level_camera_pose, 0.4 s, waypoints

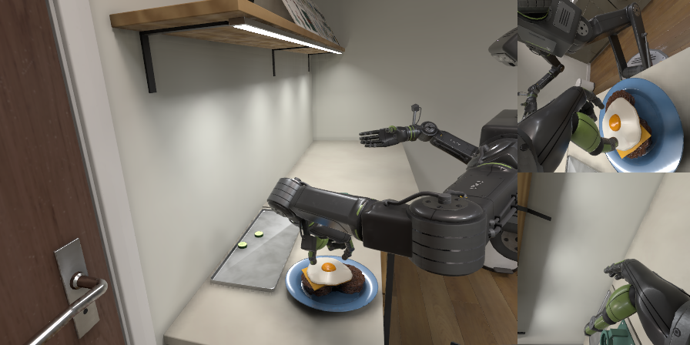R 440 264 1284, -80 -15 -58, -59 29 75, 96, tips 15 -12 123, 21 106 124, 4 106 125, -13 107 122, -28 104 102. L 140 434 684, -4 94 35, -99 1 -13, 40, tips 15 -9 124, 15 -85 125, 6 -43 74, -10 -40 65, -22 -40 58. Base. Camera 518, -2 30 96, 100 7 0
R610566571420485442441529575096t500500500i500500500m500500500r500500500l500500500 L535608421496594535401501487040t500500500i500500500m500500500r500500500l500500500 B500500500

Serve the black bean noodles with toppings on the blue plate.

L535608421496594535401501487037t500499501i500503500m500499501r500499501l501501502
